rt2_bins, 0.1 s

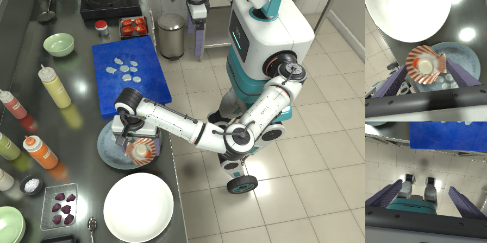R 301 -46 241, 0 0 -100, 0 -100 0, 128. L 553 316 97, 1 0 -100, 97 -26 1, 105. Camera 486 762 885, -10 -56 -82, -99 17 0

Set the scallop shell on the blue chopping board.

0 128 128 128 128 128 128 0 125 110 128 128 128 131 57
